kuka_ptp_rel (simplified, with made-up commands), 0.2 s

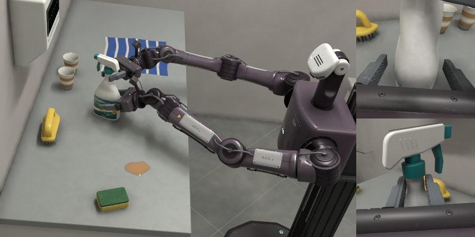R joints 75 37 -54 54 -28 27 62, 808 -180 191, 68 73 1, 73 -68 0, 30. L joints 74 -17 -53 33 -8 -35 52, 803 -180 78, 87 -32 -38, -35 -94 0, 91. Torso joints 600. Camera 689 1361 1249, -8 -78 -62, -99 1 13

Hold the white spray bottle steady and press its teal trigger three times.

R: PTP_REL {A1 -0.05, A2 0.24, A3 -0.07, A4 0.40, A5 -0.13, A6 -0.28, A7 -0.05}
R: GRIP(45.3)
L: PTP_REL {A1 0.16, A2 -0.22, A3 0.06, A4 -0.49, A5 -0.01, A6 0.15, A7 -0.05}
L: GRIP(87.4)
